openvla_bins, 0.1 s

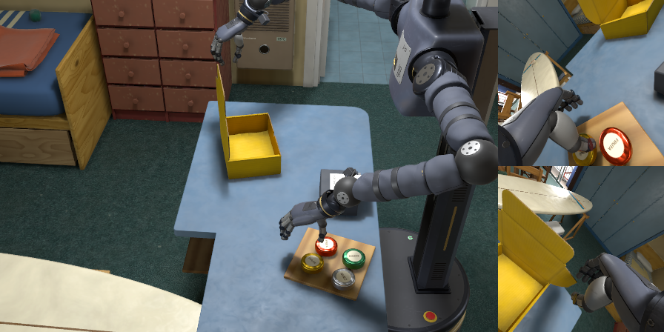R -65 -339 1942, -2 78 62, -96 16 -23, 28, tips 15 26 124, 21 68 125, 4 68 125, -12 69 122, -28 71 109. L 148 180 1610, 1 77 63, 94 21 -28, 72, tips 15 -3 124, 22 -90 125, 4 -90 125, -13 -91 122, -28 -92 108. Base. Camera 1236, -2 -77 -63

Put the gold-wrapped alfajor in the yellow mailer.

116 124 126 129 134 137 73 128 128 128 128 128 128 128 128 128 128 128 128 128 128 128 135 140 117 128 119 120 191 128 128 128 128 128 128 128 128 128 128 128 128 128 128 128 128 128 128
